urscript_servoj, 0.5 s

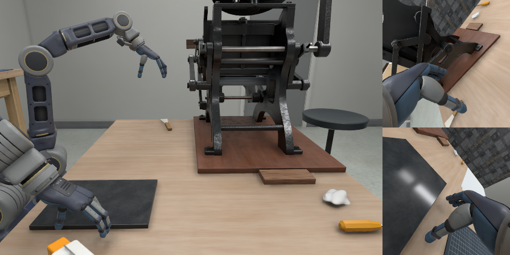R joints -5 -15 -42 129 24 34 -51, 501 -306 32, 3 5 -100, 100 -5 2, 81, tips 13 -11 103, 18 89 104, 3 90 105, -10 89 102. L joints 23 -3 -6 77 17 73 -28, 580 273 274, 0 0 -100, -100 0 0, 81, tips 13 8 104, 18 -86 105, 3 -86 105, -11 -87 102. Torso joints 97. Camera 721 -753 387, 1 95 -31, 100 -1 0
servoj([-0.0925, -0.2691, -0.7310, 2.2585, 0.4208, 0.5894, -0.8932]) # right
rq_move(0) # right
set_thumb([0.013, -0.011, 0.103]) # right
set_index([0.018, 0.089, 0.104]) # right
set_middle([0.003, 0.090, 0.105]) # right
set_ring([-0.010, 0.089, 0.102]) # right
servoj([0.3961, -0.0605, -0.0973, 1.3494, 0.2966, 1.2807, -0.4954]) # left
rq_move(0) # left
set_thumb([0.013, 0.008, 0.104]) # left
set_index([0.018, -0.086, 0.105]) # left
set_middle([0.003, -0.086, 0.105]) # left
set_ring([-0.011, -0.087, 0.102]) # left
set_torso([0.097])

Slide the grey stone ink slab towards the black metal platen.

servoj([-0.1387, -0.2662, -0.7839, 2.3226, 0.4808, 0.5262, -0.9743]) # right
set_ring([-0.010, 0.090, 0.102]) # right
servoj([0.4546, 0.0113, -0.1760, 1.5258, 0.3818, 1.0761, -0.6642]) # left
rq_move(88) # left
set_thumb([0.013, -0.011, 0.105]) # left
set_index([0.018, -0.070, 0.106]) # left
set_middle([0.003, -0.073, 0.105]) # left
set_ring([-0.010, -0.074, 0.102]) # left
